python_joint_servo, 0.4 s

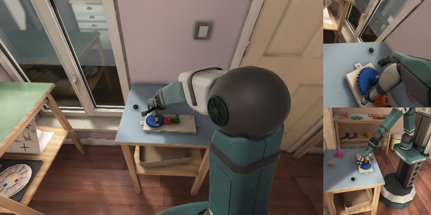R joints -12 12 122 9 0, 547 124 862, 0 0 -100, 98 21 0, 96, tips 15 -13 123, 21 106 124, 5 106 125. Torso joints 480. Camera 21 161 1436, 71 -10 -70, -14 -99 0
arm.servo_j([-0.218, 0.208, 2.126, 0.164, 0.007])
arm.gripper.move(0.096)
arm.move_thumb(0.015, -0.013, 0.123)
arm.move_index(0.021, 0.106, 0.124)
arm.move_middle(0.005, 0.106, 0.125)
torso.move(0.480)

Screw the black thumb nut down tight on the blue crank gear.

arm.servo_j([-0.217, 0.139, 2.084, 0.274, 0.000])
arm.move_thumb(0.015, -0.012, 0.122)
arm.move_middle(0.004, 0.106, 0.125)
